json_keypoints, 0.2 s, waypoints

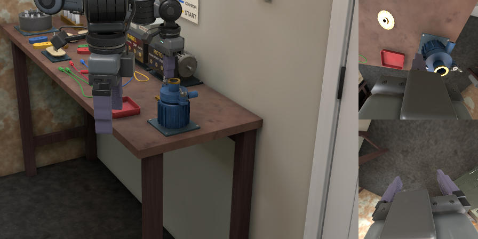R 363 -552 1175, 0 0 -100, 0 -100 0, 94. L 400 222 966, 0 0 -100, 57 -82 0, 0. Base. Camera 557 -1520 1622, -6 90 -42, 100 8 1
{"right": {"points": [362.8, -552.4, 1294.9, 362.8, -495.4, 1174.9, 362.7, -609.4, 1174.9]}, "left": {"points": [399.6, 221.9, 1085.6, 405.4, 213.8, 965.6, 393.9, 230.2, 965.6]}, "base": [0.0, 0.0, 0.000]}

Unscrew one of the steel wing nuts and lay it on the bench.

{"right": {"points": [362.9, -552.2, 1294.2, 362.9, -495.3, 1174.2, 362.8, -609.3, 1174.3]}, "left": {"points": [397.7, 219.7, 1097.6, 407.6, 197.9, 977.6, 388.0, 241.8, 977.6]}, "base": [-0.2, 0.2, 0.000]}
